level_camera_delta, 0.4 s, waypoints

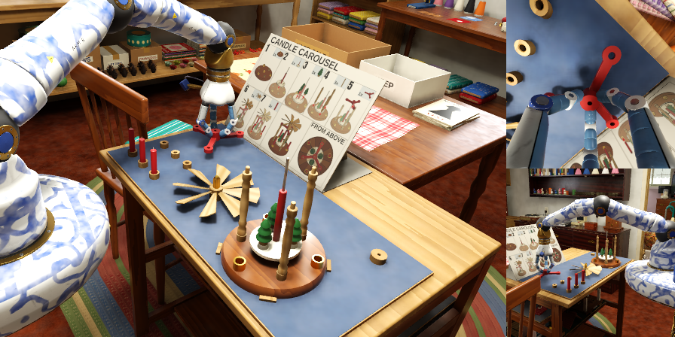R -54 550 1075, 0 100 0, 72 0 69, 22, tips 0 -20 145, 16 9 145, -16 9 145. Base. Camera 606, 4 52 85, 100 -9 0

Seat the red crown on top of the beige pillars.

R534411399500493500486t500518491i477487486m523487486 B500500500
